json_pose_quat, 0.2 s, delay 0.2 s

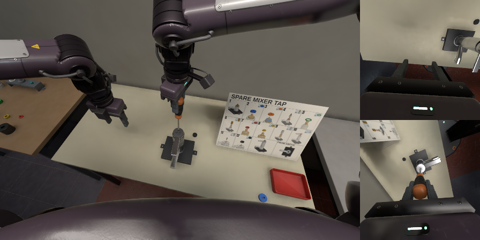R 441 7 368, 0 -1 -100, -87 49 0, 29. L 441 247 272, 0 0 -100, -21 -98 0, 62. Base. Head 0 55. Camera 128 2 735, 57 0 -82, 0 -100 0
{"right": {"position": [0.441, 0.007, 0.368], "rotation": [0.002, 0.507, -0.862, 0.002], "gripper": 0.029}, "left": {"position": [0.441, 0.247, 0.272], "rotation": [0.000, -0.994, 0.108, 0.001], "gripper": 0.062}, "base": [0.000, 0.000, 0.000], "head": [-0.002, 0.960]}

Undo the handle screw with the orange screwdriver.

{"right": {"position": [0.441, 0.007, 0.366], "rotation": [0.002, 0.480, -0.877, 0.002], "gripper": 0.000}}
